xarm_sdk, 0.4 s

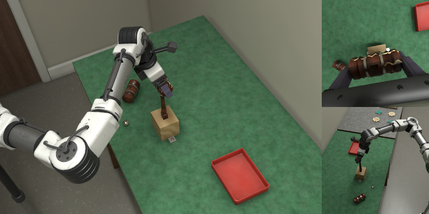R 757 12 241, 30 4 -95, 15 -99 0, 91. Camera 557 -844 1189, 14 62 -77, 95 -30 -8
arm.set_servo_cartesian([756.7, 12.5, 241.3, 180.0, -17.5, 8.6])
arm.set_gripper_position(699)

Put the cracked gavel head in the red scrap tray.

arm.set_servo_cartesian([756.4, 13.2, 292.8, 179.9, -17.6, 8.6])
arm.set_gripper_position(624)
